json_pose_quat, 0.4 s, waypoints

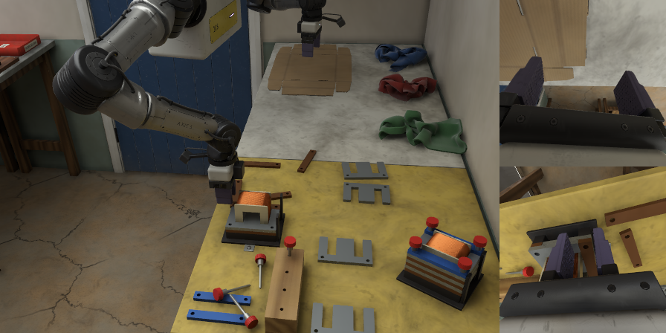R 233 -407 69, 1 0 -100, -15 99 0, 28. L 263 364 179, 0 0 -100, 0 -100 0, 94. Base. Camera 649 -1330 793, -30 79 -54, 94 33 -4
{"right": {"position": [0.233, -0.407, 0.069], "rotation": [0.005, -0.077, 0.997, 0.002], "gripper": 0.028}, "left": {"position": [0.263, 0.364, 0.179], "rotation": [0.000, 1.000, 0.000, 0.000], "gripper": 0.094}, "base": [0.000, 0.000, 0.000]}

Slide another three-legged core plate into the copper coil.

{"right": {"position": [0.234, -0.402, 0.120], "rotation": [-0.014, 0.015, 1.000, 0.000], "gripper": 0.050}, "left": {"position": [0.262, 0.364, 0.179]}}
